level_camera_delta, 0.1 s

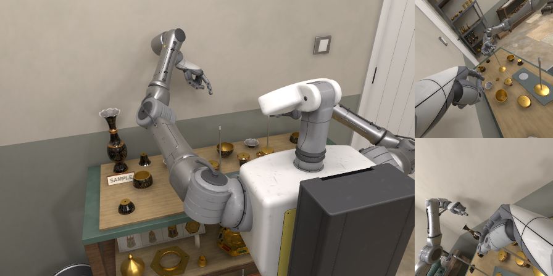R 240 530 1177, -85 0 -52, -52 0 85, 0, tips 18 44 122, 19 58 123, 7 48 71, -11 45 63. L -68 462 1233, 0 100 0, -97 0 -23, 0, tips 27 -85 102, 31 -118 131, 6 -43 71, -11 -41 63. Base. Camera 1593, -1 48 88, 100 3 0

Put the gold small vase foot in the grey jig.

R476497472500498500501t501512495i502491496m500501498r500501498 L500500500t500500500i501499500m500500498r500500500
